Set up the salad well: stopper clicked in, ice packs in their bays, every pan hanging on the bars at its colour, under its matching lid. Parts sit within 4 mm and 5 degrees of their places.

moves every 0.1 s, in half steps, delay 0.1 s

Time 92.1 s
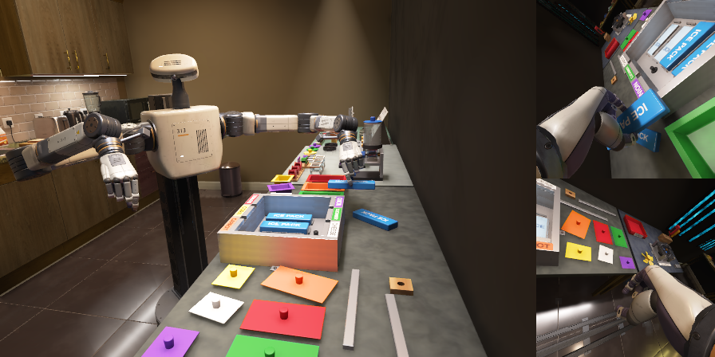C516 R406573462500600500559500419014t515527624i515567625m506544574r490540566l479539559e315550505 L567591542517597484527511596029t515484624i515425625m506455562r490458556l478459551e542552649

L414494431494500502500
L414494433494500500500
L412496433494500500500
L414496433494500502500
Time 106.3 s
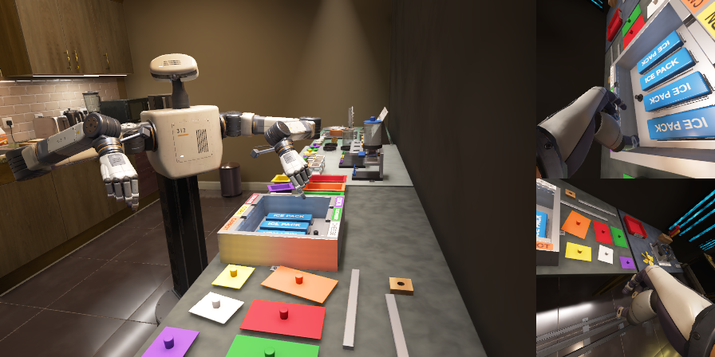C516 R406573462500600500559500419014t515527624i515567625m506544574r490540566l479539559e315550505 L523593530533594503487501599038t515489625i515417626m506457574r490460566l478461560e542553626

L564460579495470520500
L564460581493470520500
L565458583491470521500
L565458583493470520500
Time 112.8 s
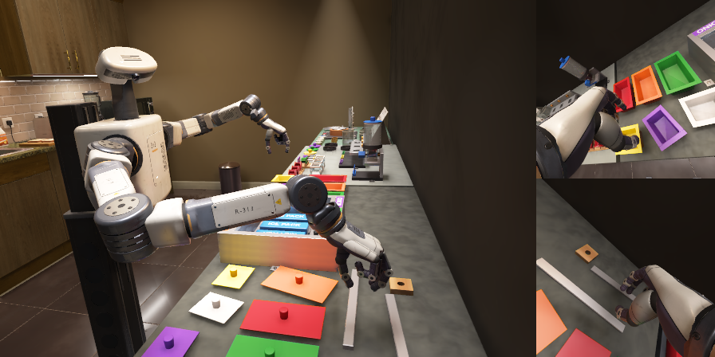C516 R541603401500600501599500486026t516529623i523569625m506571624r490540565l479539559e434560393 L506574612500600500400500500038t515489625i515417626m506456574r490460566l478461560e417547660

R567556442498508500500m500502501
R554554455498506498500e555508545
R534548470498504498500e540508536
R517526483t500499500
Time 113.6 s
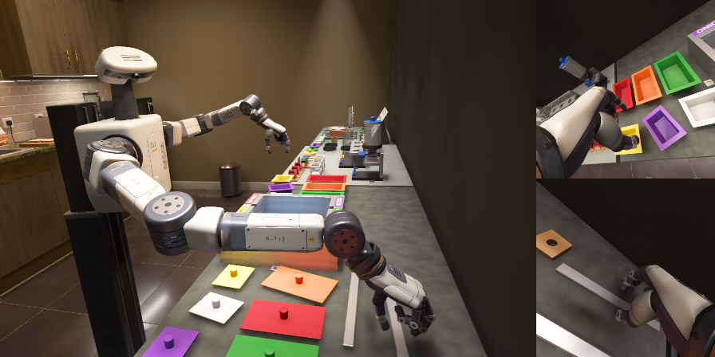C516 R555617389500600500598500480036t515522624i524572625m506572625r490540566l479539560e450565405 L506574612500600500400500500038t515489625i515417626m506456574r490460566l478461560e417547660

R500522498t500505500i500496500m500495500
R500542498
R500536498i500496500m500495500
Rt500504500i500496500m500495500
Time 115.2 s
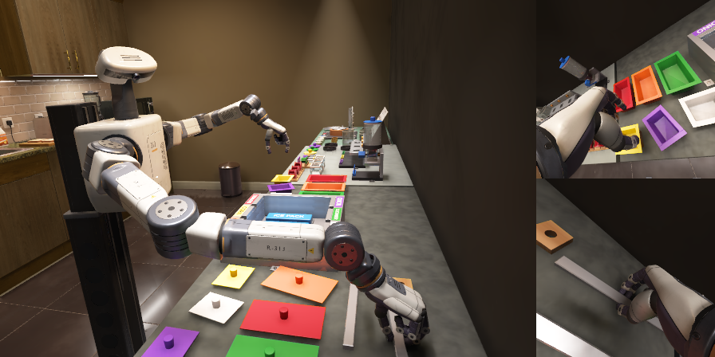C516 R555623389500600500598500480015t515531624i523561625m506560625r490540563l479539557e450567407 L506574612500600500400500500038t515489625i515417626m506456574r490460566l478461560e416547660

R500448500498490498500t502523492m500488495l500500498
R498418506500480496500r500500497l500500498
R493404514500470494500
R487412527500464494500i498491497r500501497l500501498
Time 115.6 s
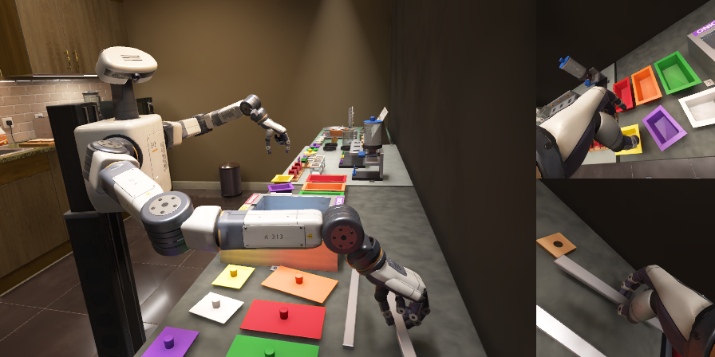C516 R555611390502600499600498491015t515531624i524560625m507560625r490540560l479540554e449564404 L506574612500600500400500500038t515489625i515417626m506457574r490460566l478461560e417547660

R480426537502464496500
R475444553502466496500e471488476
R470456566502466494500r499501498l500501498e469492474
R460472582502464494500e465500474
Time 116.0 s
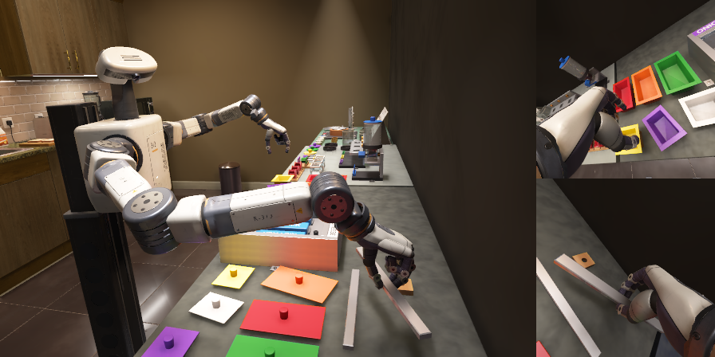C516 R550597399506600500598494516015t516531624i524561625m507560625r490541557l479541552e444560399 L506574612500600500400500500038t515489625i515417626m506457574r490460566l478461560e416547660

R457484592502464496500e463504478
R453494599502464496500m498488494r500502499e467504480
R453496601504466496500
R452496603504466496500
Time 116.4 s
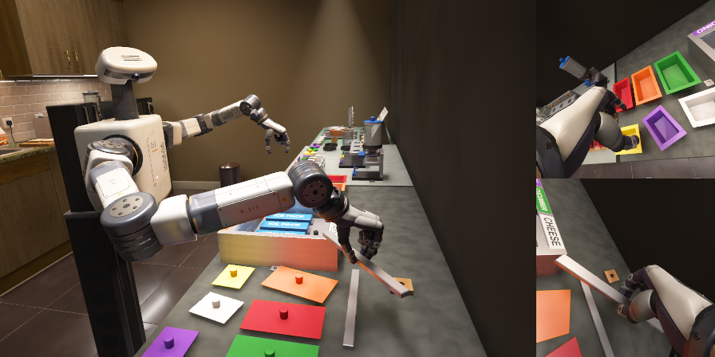C516 R541594418510599503591490541015t516531624i524561625m507560625r490543556l478542551e437561394 L506574612500600500400500500038t515489625i515417626m506456574r490460566l478461560e417547660

R454494603504466494500
R454496603504464494500
R453496601504464496500
R454494603504464498500
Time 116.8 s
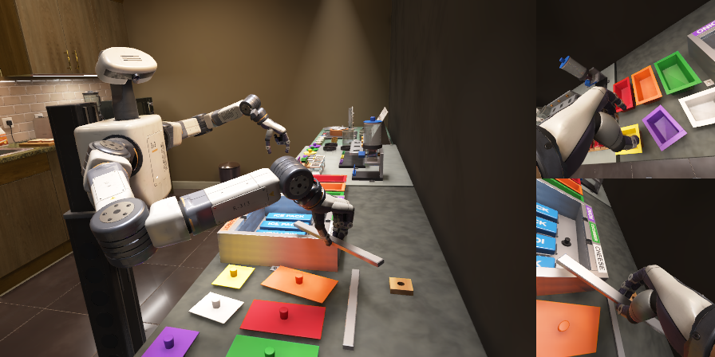C516 R531593440513599507577486562015t516531624i523561625m506560625r490543555l478542551e432562392 L506574612500600500400500500038t515489625i515417626m506457574r490460566l478461560e417547660

R454496603504466498500
R454496603506466498500e510506507
R453494601506464498500
R453494601506464496500
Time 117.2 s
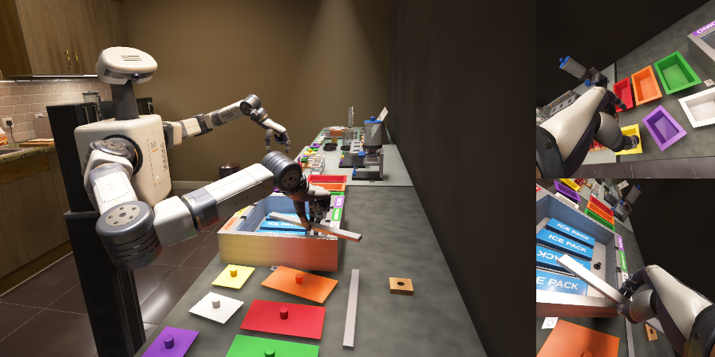C516 R521592462512598513558482579015t516531624i523561625m506560625r490543555l478542551e434564393 L506574612500600500400500500038t515489625i515417626m506456574r490460566l478461560e417547660

R453494601506466496500
R454494603506466498500t501522492
R455498599504466498500
R464514580504472498500
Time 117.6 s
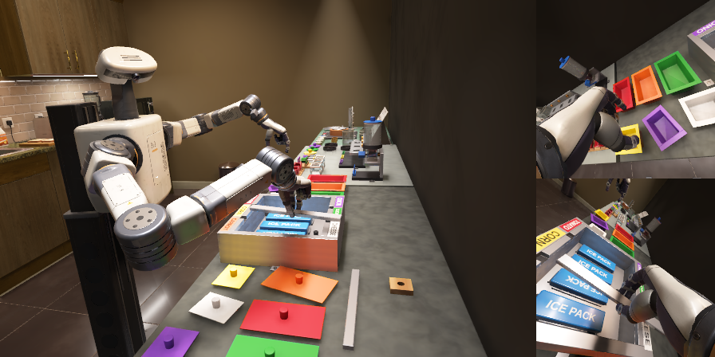C516 R512591480511598519539478589015t516531624i523561625m506560625r490543555l478542551e439568398 L506574612500600500400500500038t515489625i515417626m506456574r490460566l478461560e417547660

R475528557504480498500
R486522529502488500500
R495508510
hold
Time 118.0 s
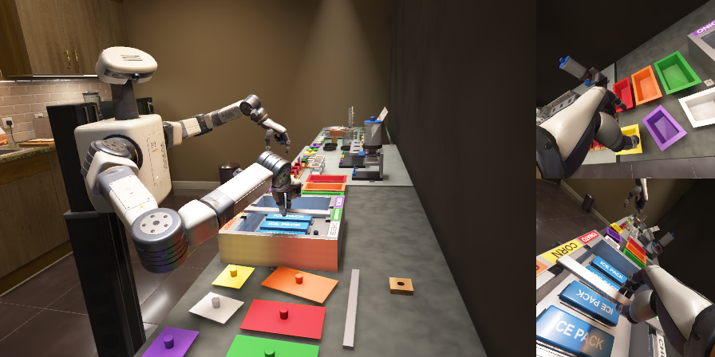C516 R506595493509597522524476594015t515531624i523561625m506560625r490543555l478542551e443572402 L506574612500600500400500500038t515489625i515417626m506456574r490460566l478461560e417547660

hold
hold
R500508498502496498500e496500496
R500514498502492496500e496502498
R500516498
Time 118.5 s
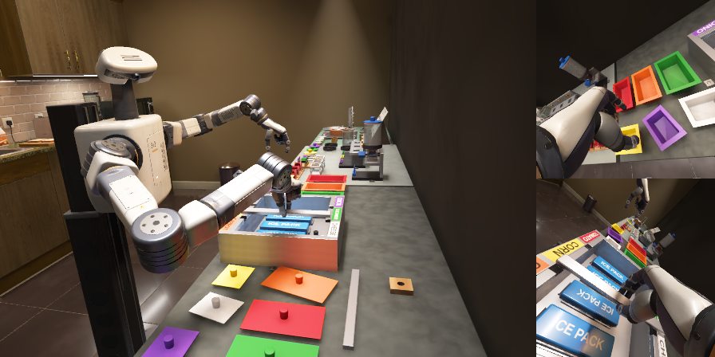C516 R506596494509597523523476594015t515531624i523561625m506560625r490543555l478542551e443572402 L506574612500600500400500500038t515489625i515417626m506457574r490460566l478461560e417547660

R500514500500498498500t500522492m500488494
R496510500
R492504502500498502500
R494504500502500504500
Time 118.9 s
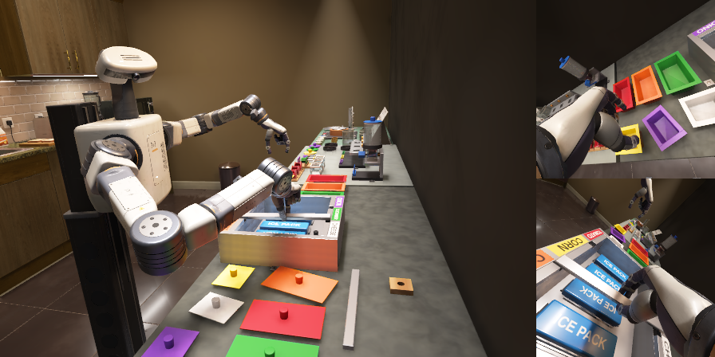C516 R506599494510597524520475595015t515531624i523561625m507560625r490543555l478542551e442573402 L506574612500600500400500500038t515489625i515417626m506456574r490460566l478461560e416547660

R498508498502500506500
R500508494
R498504492498500502500
R500502496486500505500
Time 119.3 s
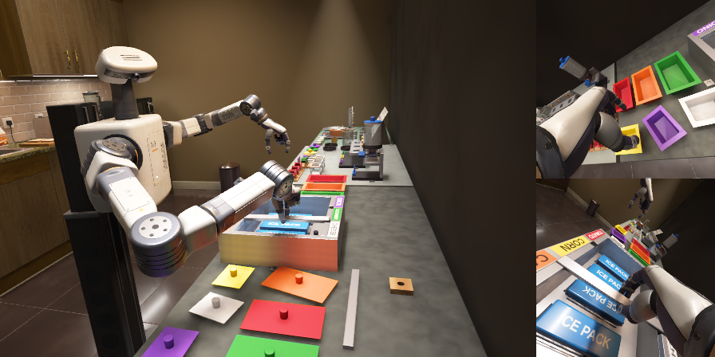C516 R505601493506597525520475595015t515531624i524561625m507560625r490543555l478542551e442574402 L506574612500600500400500500038t515489625i515417626m506457574r490460566l478461560e416547660

R502506504474500507500
R502508508468500508500m498486494
R502506508468500508500
R502502506480500505500
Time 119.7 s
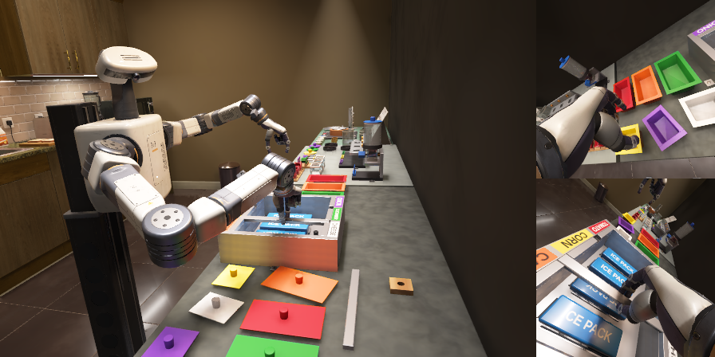C516 R505602493502600507521493597015t515531624i524561625m506560625r490543555l478542551e447571405 L506574612500600500400500500038t515489625i515417626m506456574r490460566l478461560e416547660

hold
hold
hold
Rt500511497i499495499m500493497
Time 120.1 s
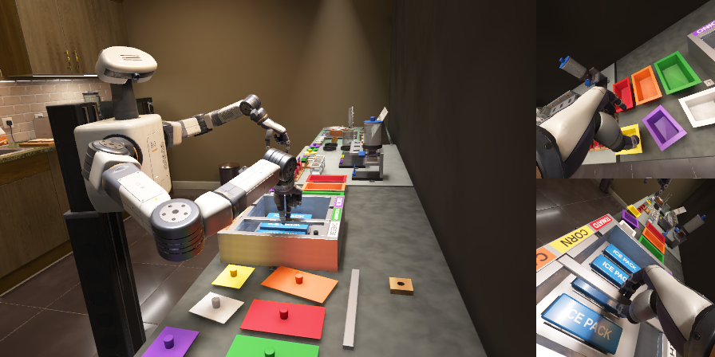C516 R505602493500600501521499598015t515531624i524561625m506560625r490543555l478542551e451570408 L506574612500600500400500500038t515489625i515417626m506457574r490460566l478461560e417547660

R500498500t500501500i500499500m500499500
Rt500498500i500502500m500502500
Rt500497500i500504500m500504500
Rt500494500i500508500m500509500r500499502l500499501
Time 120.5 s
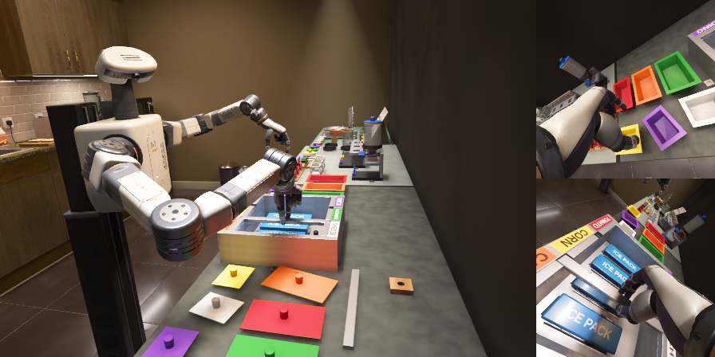C516 R505602494500600501521499598018t515529625i524562626m506561626r490543555l478542551e451570408 L506574612500600500400500500038t515489625i515417626m506456574r490460566l478461560e416547660

Ri500506500r500496503l501497503
Rt500497500m500505500r500499505l501498505
R500492500t500497500i500504500m500504500r500499504
R500468500500504500500r500500507l500500502
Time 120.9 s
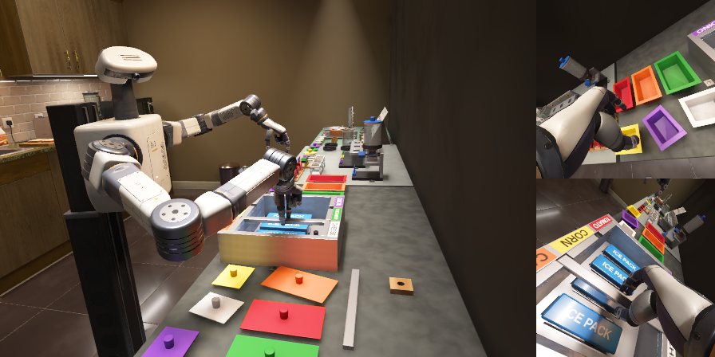C516 R505602493500600501521499598031t515524624i523569625m506570625r490541560l479539554e451569408 L506574612500600500400500500038t515489625i515417626m506456574r490460566l478461560e416547660

R502448494500512500500r500499505l500500503
R511456473500524500500r500500504
R519476453498534500500l500500503
R529492436500538500500r500500501e470482468
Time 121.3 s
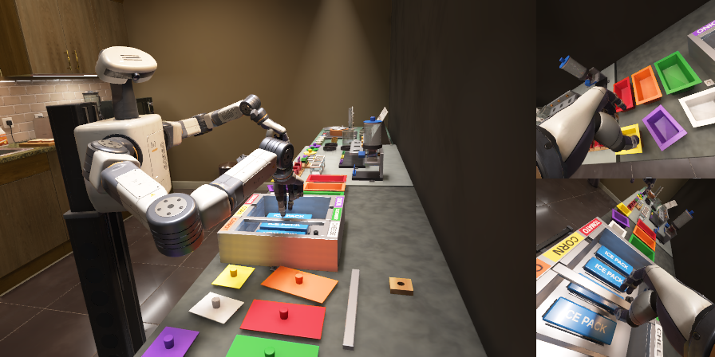C516 R507594490501600501533499594036t515522625i524572625m506572626r490540565l478539558e450566406 L506574612500600500400500500038t515489625i515417626m506457574r490460566l478461560e416547660

R534502426500540500500e466482466
R534508424500538502500
R534508424500538500500
R534508424500538500500
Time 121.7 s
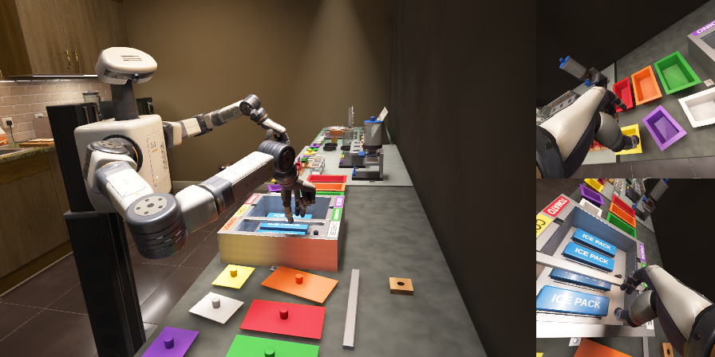C516 R514594475500600501558499581036t515522625i524572625m506572626r490540566l478539559e444563400 L506574612500600500400500500038t515489625i515417626m506456574r490460566l478461560e417547660

R534508422498540500500
R534508424498540500500
R534506424500538500500
R532506424500538500500
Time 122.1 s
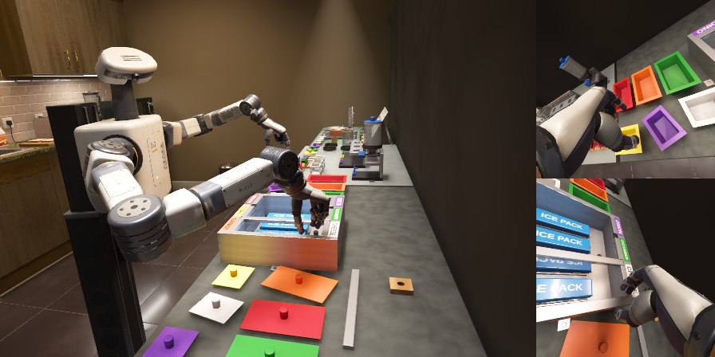C516 R521596459500600501579500562036t515522625i524572625m506572626r490540566l478539559e438562396 L506574612500600500400500500038t515489625i515417626m506457574r490460566l478461560e417547660

R534506424500538500500
R534508426498538500500
R534508424498538500500
R532508424500538500500
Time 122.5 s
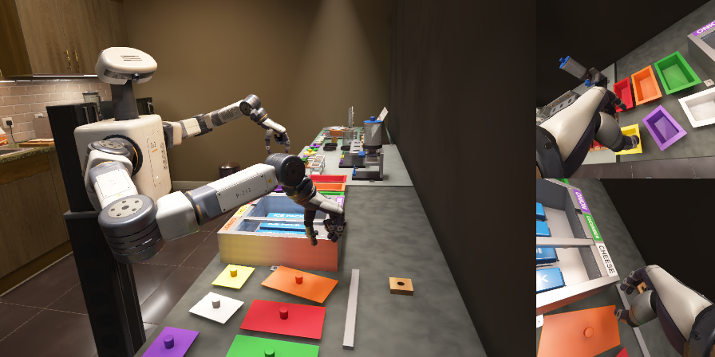C516 R527597445500600501591500541036t515522625i524572625m506572626r490540566l478539559e435561394 L506574612500600500400500500038t515489625i515417626m506456574r490460566l478461560e417547660

R532506424500538498500
R532510428498538498500e502494500
R530516434498538500500
R527524444500538500500
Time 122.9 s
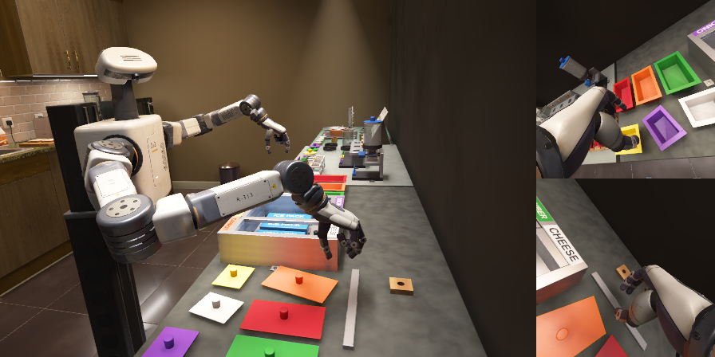C516 R535599427500600500599500511036t515522625i524572625m506572626r490540566l478539559e435561393 L506574612500600500400500500038t515489625i515417626m506456574r490460566l478461560e417547660

R520538457500538500500
R512552469498538500500
R507562482498536500500
R504564494500528500500
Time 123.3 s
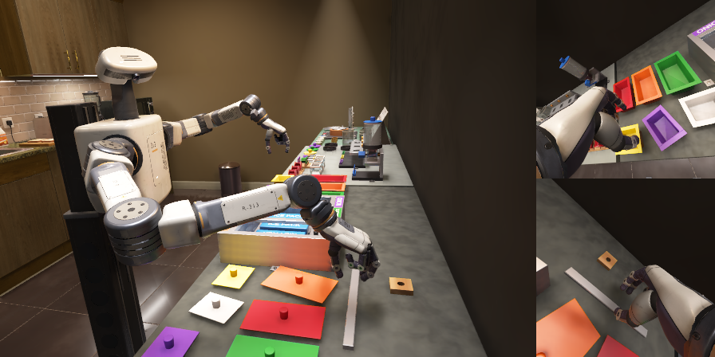C516 R539608419500600500598500483036t515522625i524572625m506572626r490540566l478539559e436563395 L506574612500600500400500500038t515489625i515417626m506456574r490460566l478461560e417547660

R502558500500518500500
R500534500
hold
R500498500
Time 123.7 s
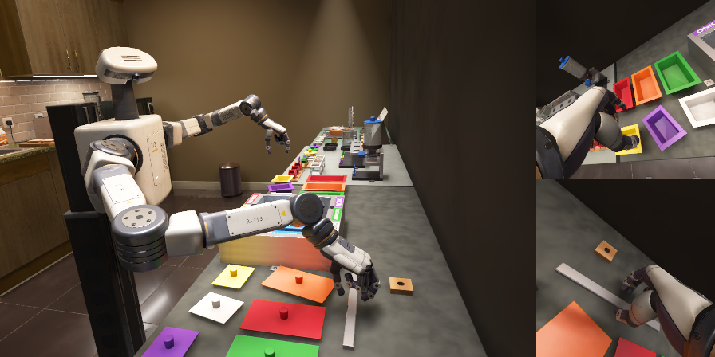C516 R539617418500600500596500472036t515522625i524572625m506572626r490540566l478539559e437567396 L506574612500600500400500500038t515489625i515417626m506457574r490460566l478461560e417547660

R500498500500500500500
Rt500503500i500497500m500497500
R500516500t500505500i500495500m500495500
R500538498t500505500i500495500m500495500
R498538498t500505500i500495500m500494500
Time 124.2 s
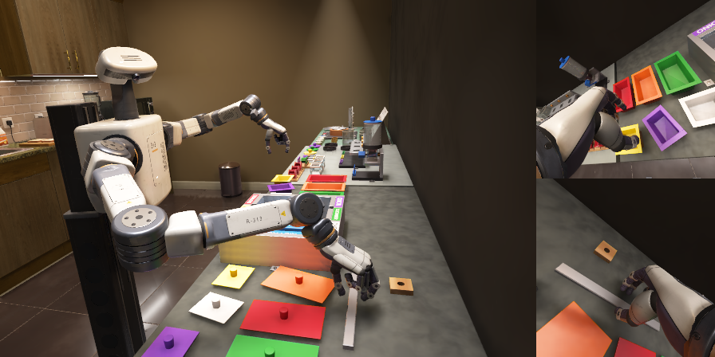C516 R539618418500600500596500472031t515524625i524570626m506570626r490540566l478539559e437568397 L506574612500600500400500500038t515489625i515417626m506457574r490460566l478461560e417547660

R500520498t500505500i500495500m500494500
R500504500t500504500i500495500m500494500
Rt500505500i500494500m500494500
Rt500502500i500494500m500499500
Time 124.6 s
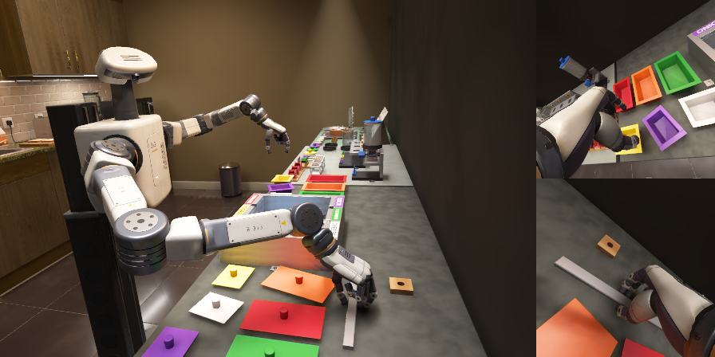C516 R539623418500600500596500472019t515529625i524564626m506563626r490540566l478539559e437569397 L506574612500600500400500500038t515489625i515417626m506457574r490460566l478461560e417547660

Rt500503499i500499499m500498499
Rt501512496i499496498m500495497r500500498l501500499
Rt502520493i498492496m500490495r500500497l501500497
Rt502524491i498489496m499489495
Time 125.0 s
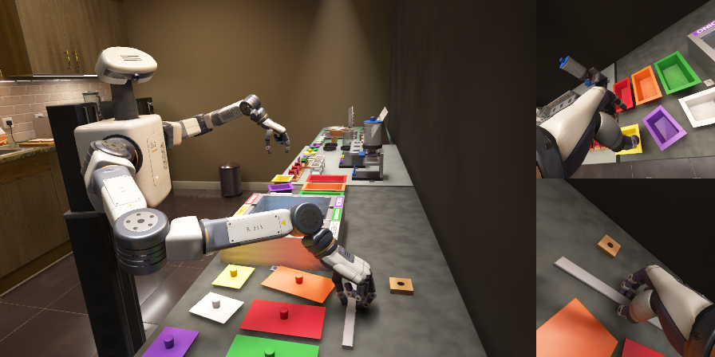C516 R539623418500600500596500472017t515530625i524562625m506561625r490540566l478539559e437569397 L506574612500600500400500500038t515489625i515417626m506456574r490460566l478461560e417547660

Rt502523492r500500497
Rr500500497l501501498
R500492498l501501498
R500468498t502522492r500500497l500501498
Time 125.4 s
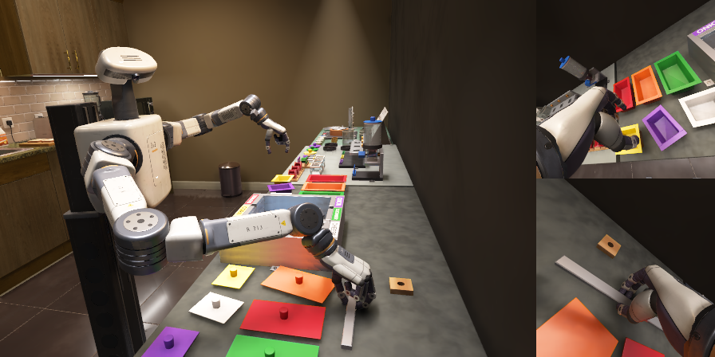C516 R539623418500600500596500472015t515531624i523561625m505561625r490540562l479539556e437569397 L506574612500600500400500500038t515489625i515417626m506456574r490460566l478461560e417547660

R502438500e500472492
R502408502r500500497l500500498
R500392504
R497396510500496500500r500501498l500501498
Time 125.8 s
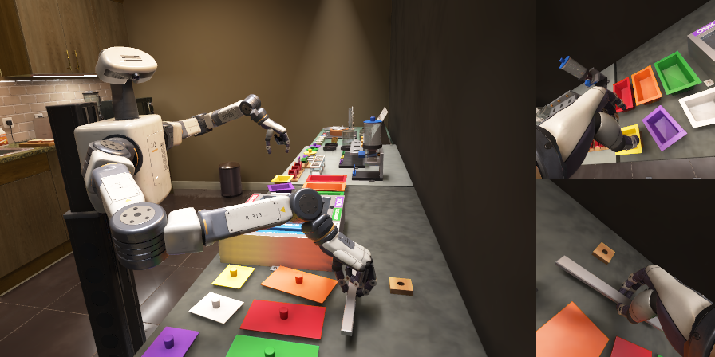C516 R539612418500600500596500472015t515531624i523561625m505561625r490540559l479540554e437565396 L506574612500600500400500500038t515489625i515417626m506456574r490460566l478461560e417547660

R493412520498490502500
R492434536498484504500
R489454553500478504500r499501499l500501499
R486476569500470504500
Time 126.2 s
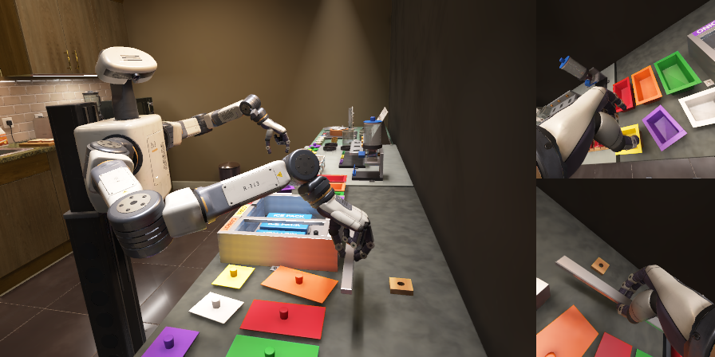C516 R538593422499600499598501478015t515532624i523561625m505561625r491541557l478541552e439559396 L506574612500600500400500500038t515489625i515417626m506456574r490460566l478461560e417547660

R482488579498464506500
R481496585498462506500r500502499e515496509
R479498585500462506500
R479500585500460506500
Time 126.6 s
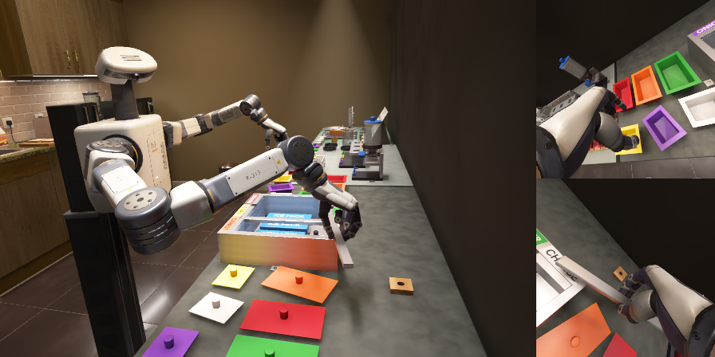C516 R534590438496600498600504502015t515532624i523561625m505561625r490542556l478542551e442559397 L506574612500600500400500500038t515489625i515417626m506457574r490460566l478461560e417547660

R479500587498460506500
R481500587498462506500
R481500587500462506500
R481500585500462506500
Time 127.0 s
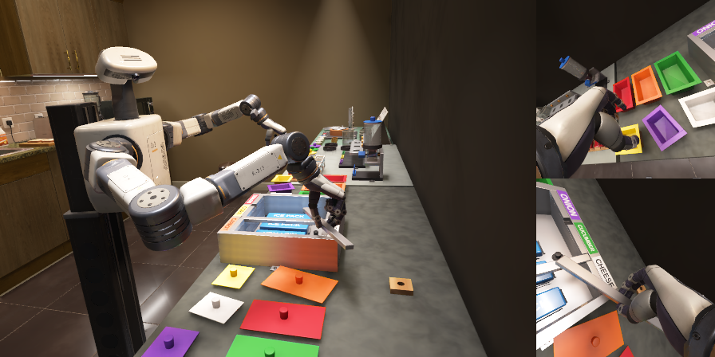C516 R530590456492600495595509530015t515532624i523561625m505561625r490543556l478542551e447560401 L506574612500600500400500500038t515489625i515417626m506456574r490460566l478461560e417547660

R479500587498460506500
R479500585496462506500e536496534
R479500585496462504500
R479498587494462502500
